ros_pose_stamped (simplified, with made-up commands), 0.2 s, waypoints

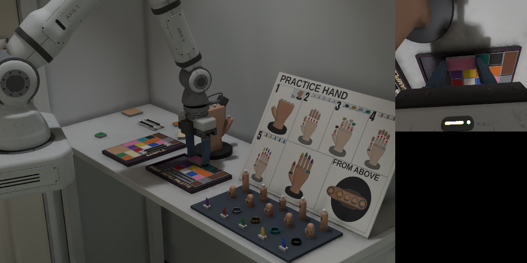R 524 30 34, 0 0 -100, 31 -95 0, 55. Base. Camera -34 -1532 737, 31 88 -35, 94 -35 -4
pose: {position: {x: 0.5239, y: 0.0298, z: 0.0345}, orientation: {x: -0.988, y: -0.155, z: 0.000, w: 0.001}}
gripper: {position: 0.0550}
base: {forward: 0.0000, left: 0.0000, turn_left: 0.000}

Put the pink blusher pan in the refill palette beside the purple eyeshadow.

pose: {position: {x: 0.5240, y: 0.0298, z: 0.0282}, orientation: {x: -0.988, y: -0.155, z: 0.000, w: 0.001}}
gripper: {position: 0.0530}
base: {forward: 0.0001, left: 0.0000, turn_left: 0.000}
